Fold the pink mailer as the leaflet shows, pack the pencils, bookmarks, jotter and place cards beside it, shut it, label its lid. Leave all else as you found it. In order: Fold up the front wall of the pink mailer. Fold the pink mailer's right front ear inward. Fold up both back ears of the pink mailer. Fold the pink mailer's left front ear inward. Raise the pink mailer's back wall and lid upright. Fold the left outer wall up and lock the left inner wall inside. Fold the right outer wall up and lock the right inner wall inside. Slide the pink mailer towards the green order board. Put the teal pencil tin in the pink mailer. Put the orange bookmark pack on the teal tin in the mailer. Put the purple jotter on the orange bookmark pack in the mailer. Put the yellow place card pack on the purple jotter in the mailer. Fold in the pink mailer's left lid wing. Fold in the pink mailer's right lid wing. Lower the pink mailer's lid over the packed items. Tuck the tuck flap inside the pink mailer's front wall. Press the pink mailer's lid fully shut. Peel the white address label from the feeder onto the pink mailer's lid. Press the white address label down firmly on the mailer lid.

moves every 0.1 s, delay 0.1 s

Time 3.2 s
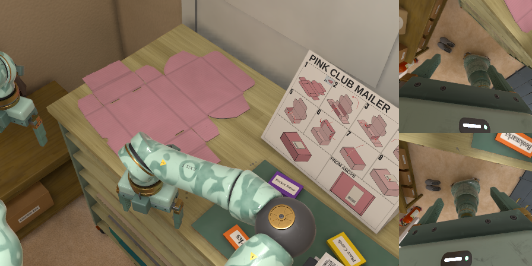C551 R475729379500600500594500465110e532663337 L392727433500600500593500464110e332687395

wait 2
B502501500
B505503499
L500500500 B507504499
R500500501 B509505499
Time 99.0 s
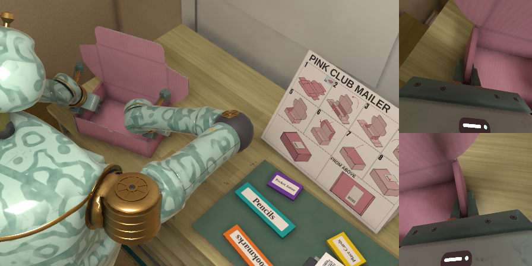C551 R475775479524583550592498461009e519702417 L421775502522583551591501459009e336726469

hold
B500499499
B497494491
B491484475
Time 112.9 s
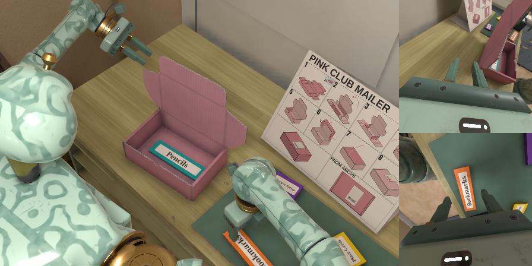C551 R530755380500600501580499560070e556689312 L464735512580550467462499407030e384716468

R504500493499501500500
hold
R500500500
hold
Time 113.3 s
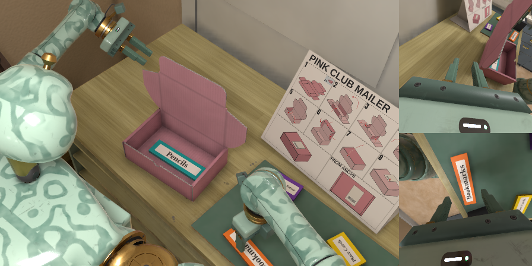C551 R532755377500600500581499559070e556689310 L464735512580550467462499407030e384716468

hold
R500512500500500500497
R501526501
R501537500500500500497
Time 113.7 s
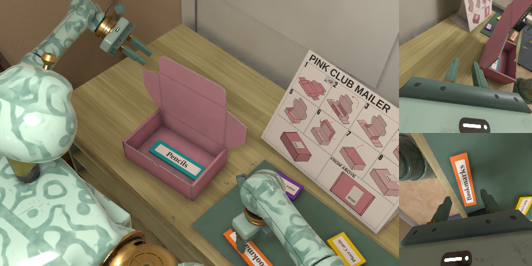C551 R532761377500600500581500559067e556691311 L464735512580550467462499407030e384716468

R500542500
R499535500501500500497
R499523499
R500513499500500500497
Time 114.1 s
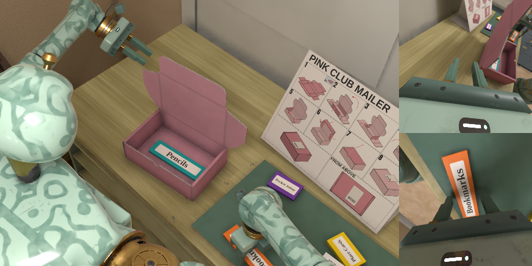C551 R532776377500600500581500559061e555698313 L464735512580550467462499407030e384716468

R500507500
R500502500500500499497
hold
R500501500500500500497
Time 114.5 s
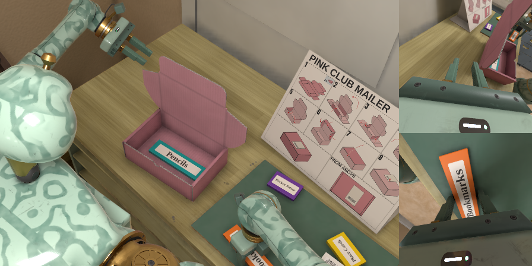C551 R532777377501600500581500559055e555698314 L464735512580550467462499407030e384716468

hold
R501501501501500500497
hold
R501501500500500499497
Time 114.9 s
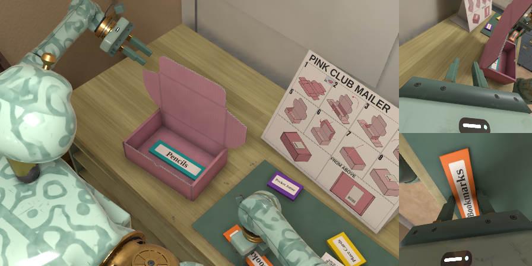C551 R532777377500600500581500559050e555698313 L464735512580550467462499407030e384716468

hold
R501501500501500500497
R501501500501500500500
hold
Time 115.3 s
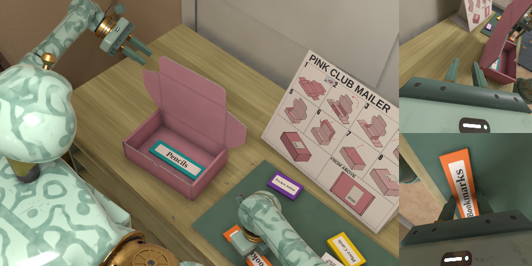C551 R532777377500600500581500559046e555698313 L464735512580550467462499407030e384716468

hold
R501500500
R500498500
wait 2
R500499500
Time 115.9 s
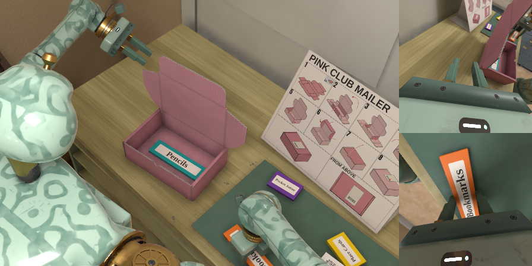C551 R532777377500600500581500559046e555698313 L464735512580550467462499407030e384716468

hold
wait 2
R500486500
R500470500
R499456499
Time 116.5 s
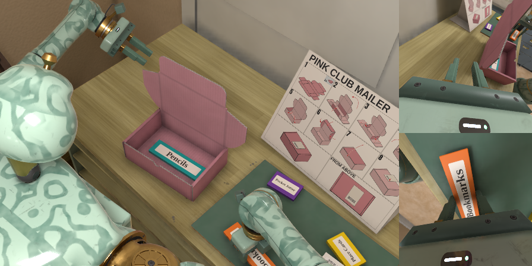C551 R532770377500600501581499559046e555696312 L464735512580550467462499407030e384716468

R497450502
R489459515499498500500
R479474531499496500500
R470488546499495500500
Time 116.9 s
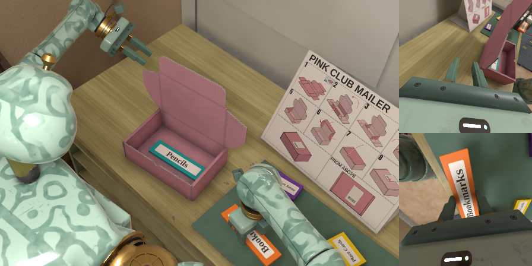C551 R527753384501600500579499561046e557689319 L464735512580550467462499407030e384716468

R464497556500494500500
R461500558500493500500
R460500558500493500500
R460501559501493500500
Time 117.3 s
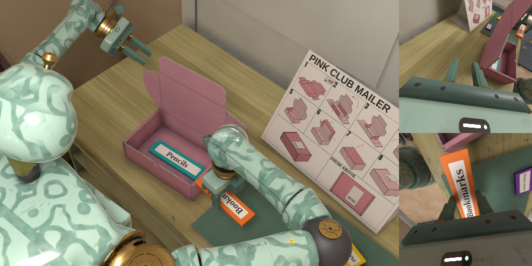C551 R511753410501600499572500569046e551690351 L464735512580550467462499407030e384716468

R460501559501493500500
R460500559501493500500
R461501559502494500500
R464504554502494501500
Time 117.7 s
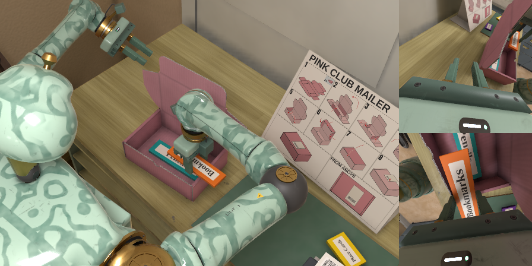C551 R494754436501600499565500576046e534691377 L464735512580550467462499407030e384716468

R469509546501495501500
R481522530501497500500
R492535514
R498539504502499500500
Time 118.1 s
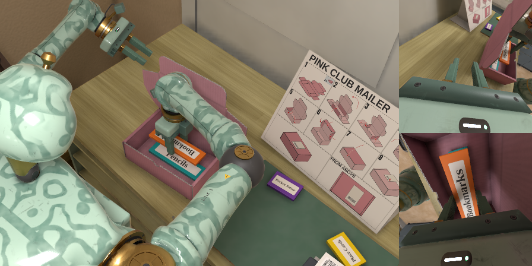C551 R485763450500600499561501579046e520698388 L464735512580550467462499407030e384716468

R501537500
R501530499
R501521500
R501510500
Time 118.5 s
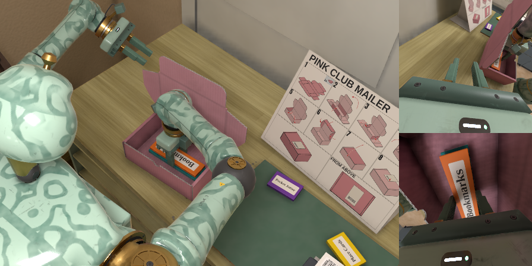C551 R485776450500600500561500580046e517706387 L464735512580550467462499407030e384716468

hold
hold
R500500500
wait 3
R500500499500500500536
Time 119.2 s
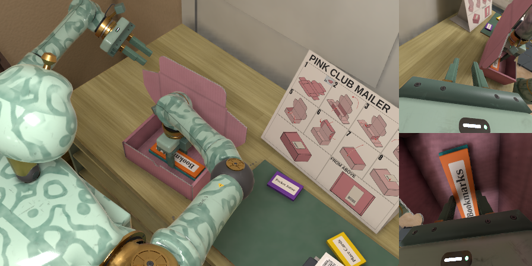C551 R485776450500600500561500580046e517706387 L464735512580550467462499407030e384716468

hold
hold
hold
R500498500
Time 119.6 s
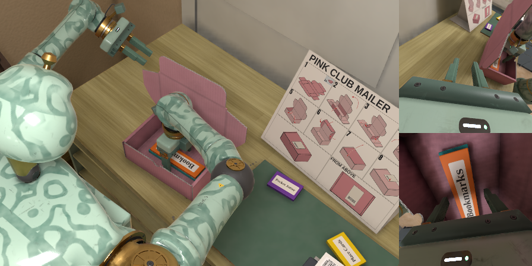C551 R485776450500600500561500580082e517706387 L464735512580550467462499407030e384716468

R500490499
R500478498
R501464498
R502453496
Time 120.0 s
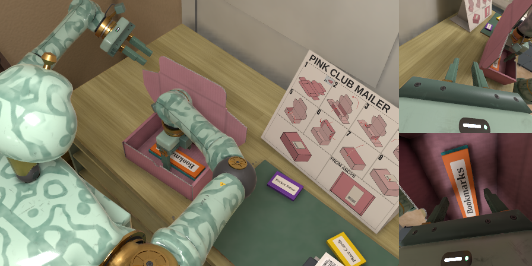C551 R485770450500600500561500579082e520701387 L464735512580550467462499407030e384716468

R512459487
R526473475
R538485464
R545494457
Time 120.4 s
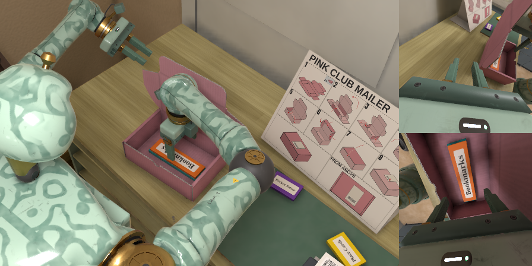C551 R493754442500600501561499580082e533693379 L464735512580550467462499407030e384716468

R548498455
R549499456
R551499466
R555500478
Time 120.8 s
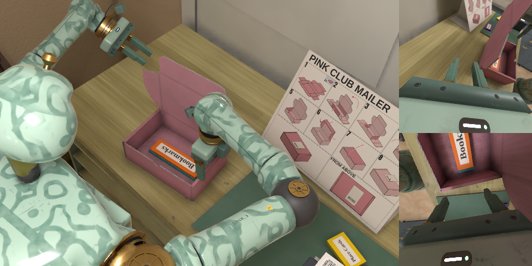C551 R514753424500600501561499580082e548692358 L464735512580550467462499407030e384716468

R559502492
R561503504
R561502511
R559502513
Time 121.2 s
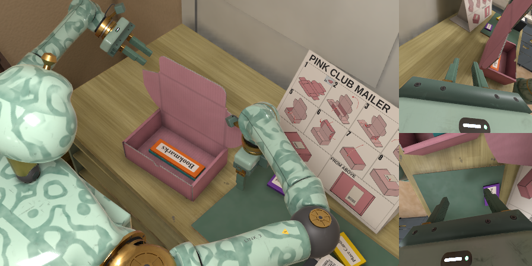C551 R540754422500600500561500580082e551694351 L464735512580550467462499407030e384716468

R549502512
R535501508
R519500505
R506500502
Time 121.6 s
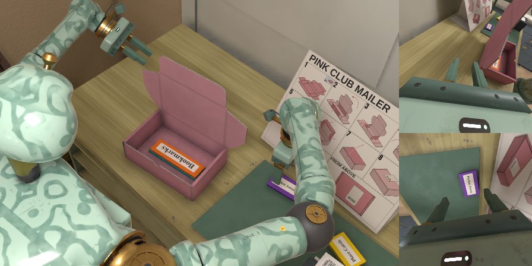C551 R559755426500600500561501580082e549695355 L464735512580550467462499407030e384716468

hold
hold
hold
R501511500500500500497
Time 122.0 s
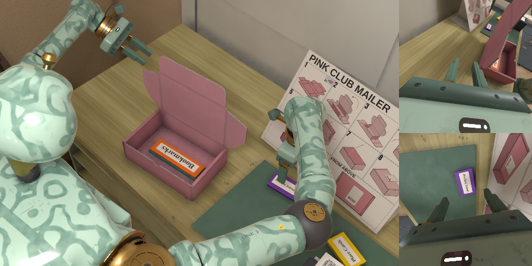C551 R560755426500600500561500580082e549695355 L464735512580550467462499407030e384716468

R502525501500500500496
R501537501
R500542501501500500497
R500535500
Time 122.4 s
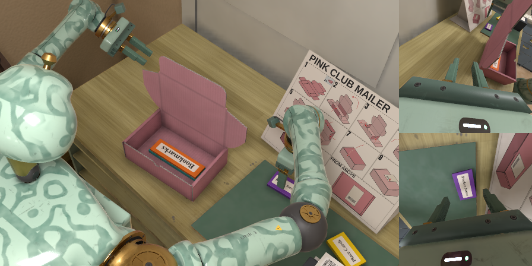C551 R560767427500600500561500580075e546702357 L464735512580550467462499407030e384716468

R500523500500500500497
R500512499
R499506500501500500497
hold
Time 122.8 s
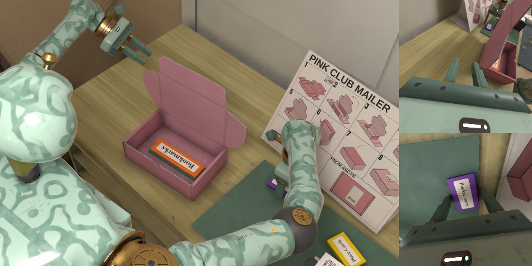C551 R560777427500600500561500580069e545706358 L464735512580550467462499407030e384716468

R500500499500500500497
hold
R500499500500500500497
hold
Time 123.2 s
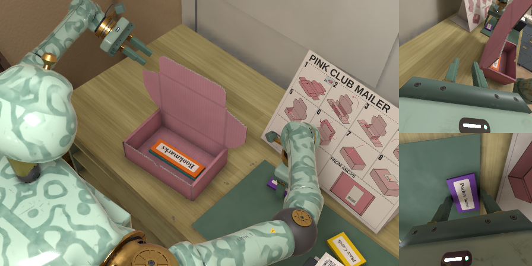C551 R560777427499600500561500580063e545706358 L464735512580550467462499407030e384716468

R500499500500500500497
hold
R500500499500500499497
hold
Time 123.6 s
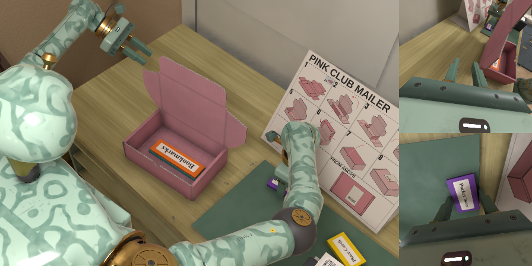C551 R560777427500600500561500580057e545706358 L464735512580550467462499407030e384716468

R499499499500500500497
R499499500
R500499500500500500497
hold
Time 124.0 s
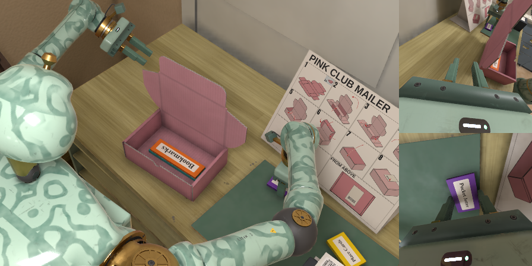C551 R560777427500600500561500580054e545706358 L464735512580550467462499407030e384716468

hold
R500486499500500500496
R500470499500500500508
R499455500
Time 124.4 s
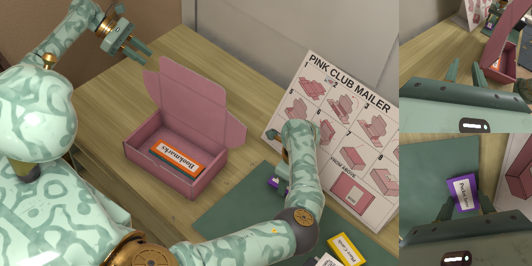C551 R560771427500600500561499580054e546703357 L464735512580550467462499407030e384716468

R496449499
R481459495e509476491
R464474490
R447487486
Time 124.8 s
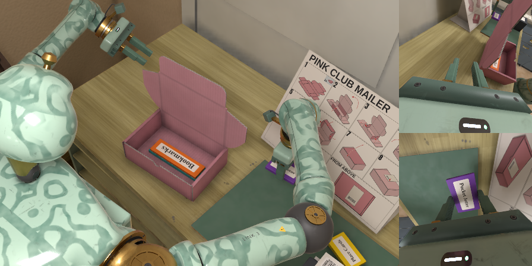C551 R552753425501600501561499580054e550694353 L464735512580550467462499407030e384716468

R435496485
R431500489
R433501496
R437502510
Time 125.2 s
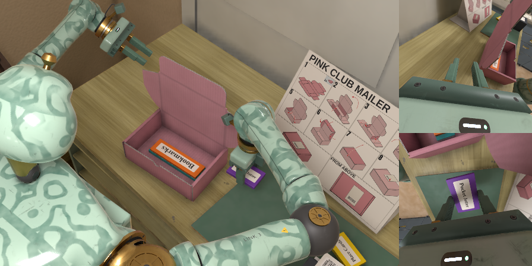C551 R524752421501600501561499579054e550692354 L464735512580550467462499407030e384716468

R441502525
R445501537
R447501545
R449502546
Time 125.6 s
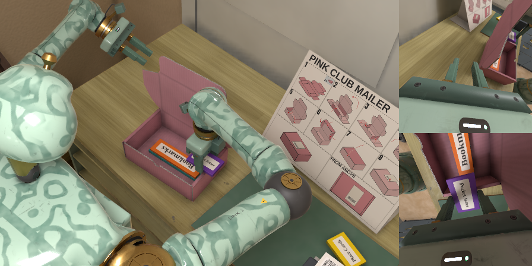C551 R500753436500600500561500580054e536692375 L464735512580550467462499407030e384716468

R454506543
R468519530
R484531515
R495536505
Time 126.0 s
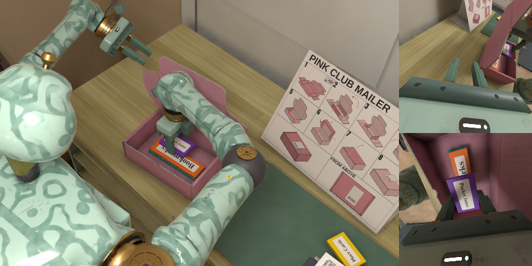C551 R485761450500600500561500579054e521697388 L464735512580550467462499407030e384716468

R499536501
R500529500
R500520500
R501510499
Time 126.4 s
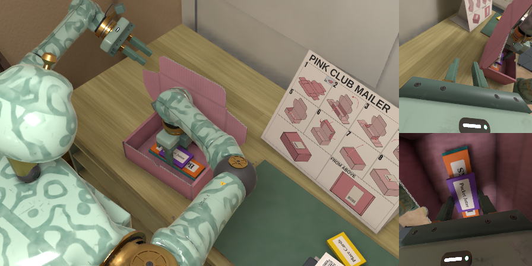C551 R485773450500600500561500580055e518705387 L464735512580550467462499407030e384716468

R501504499500501500508
hold
hold
hold
hold
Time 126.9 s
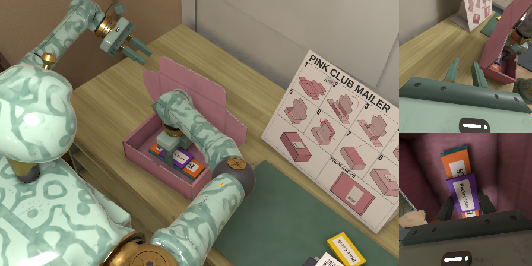C551 R485774450500600500561500579054e518705387 L464735512580550467462499407030e384716468

R500500500
hold
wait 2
R500500499500500500517
hold
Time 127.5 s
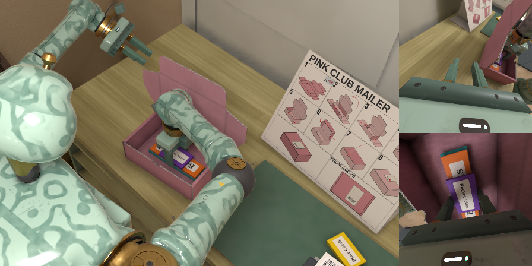C551 R485774450500600500561500579054e517705387 L464735512580550467462499407030e384716468

hold
hold
hold
R501490499
R501478499
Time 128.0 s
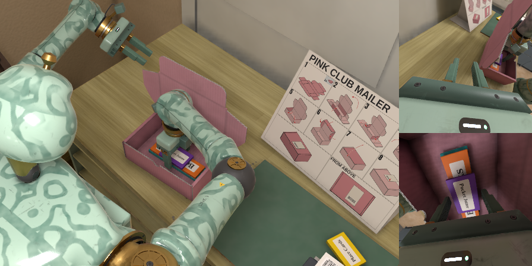C551 R485772450500600500561500579071e518704387 L464735512580550467462499407030e384716468

R501464497
R503453495
R516460484500502500500
R532478468499504500500
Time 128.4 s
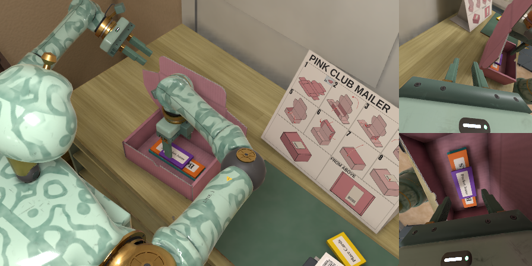C551 R488756447500600501562499578071e525694385 L464735512580550467462499407030e384716468

R545490457499505500500
R550496452499505500500
R552498451499505500500
R552499452499506500500
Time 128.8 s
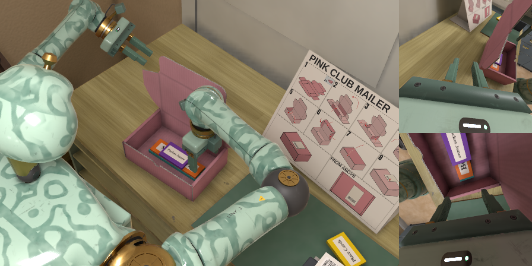C551 R509753427500600501568499573071e544691365 L464735512580550467462499407030e384716468

R554500456499507500500
R557501459499507501500
R560502462499507501500
R562502465499507500500
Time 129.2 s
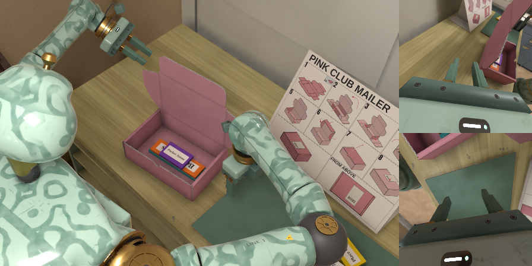C551 R534753409499600501575500566071e555691340 L464735512580550467462499407030e384716468

R562502466500508499500
R562502466500508499500
R562502467500507500500
R561501467500507500500
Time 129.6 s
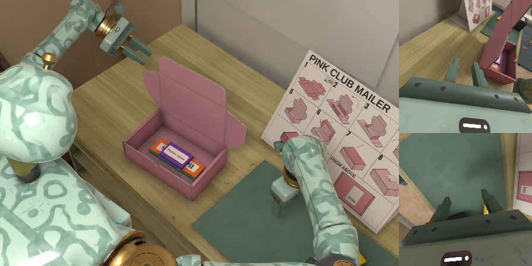C551 R561754394499600501582500557071e556691323 L464735512580550467462499407030e384716468

R560501468500508499500
R558502469499508499500
R549501474500506499500
R536501481500504499500
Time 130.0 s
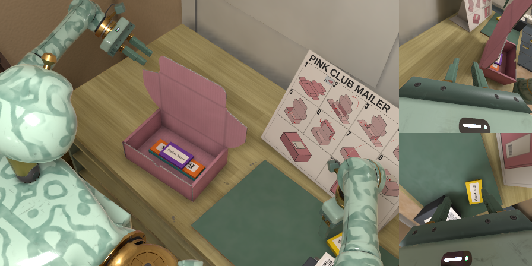C551 R586754381499600500588500548071e556691316 L464735512580550467462499407030e384716468

R520500489
R507500497500501500500
hold
hold
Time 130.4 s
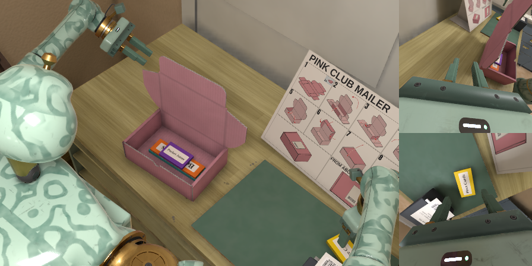C551 R591755378499600500589501546071e556692316 L464735512580550467462499407030e384716468

hold
R500511499500500499497
R500524499500500499496
R501536499
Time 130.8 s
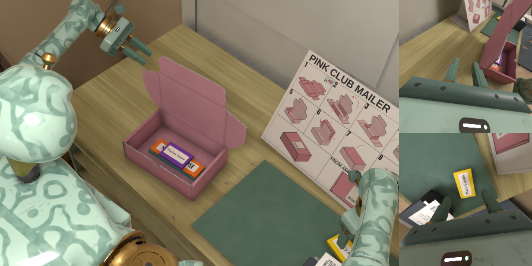C551 R591760378500600500589500546067e556694316 L464735512580550467462499407030e384716468

R501542500500500499497
R500535500
R499523499500500500497
R499512500
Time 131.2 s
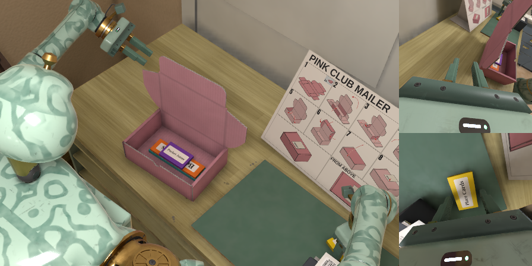C551 R592775378500600500589500546061e555700319 L464735512580550467462499407030e384716468

R500506500500500500497
hold
R500500499500500499497
hold
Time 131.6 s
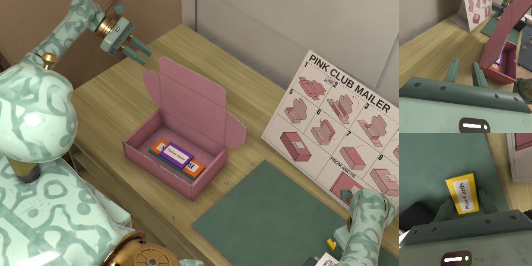C551 R592777378501600500589499546055e555701320 L464735512580550467462499407030e384716468

R499500499500500500497
hold
R500500500500500500497
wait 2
R500500500500500500496
R500498500500500500508
R500487499e502491498
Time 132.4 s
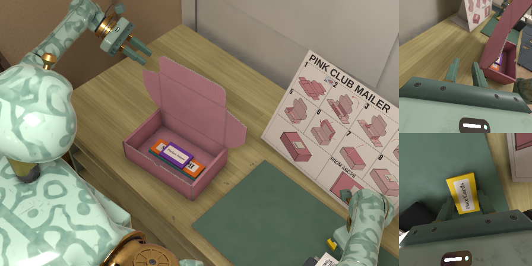C551 R592777378501600500589499546052e555701320 L464735512580550467462499407030e384716468

R499473499
R499458500
R497452501
R487458506500498501500
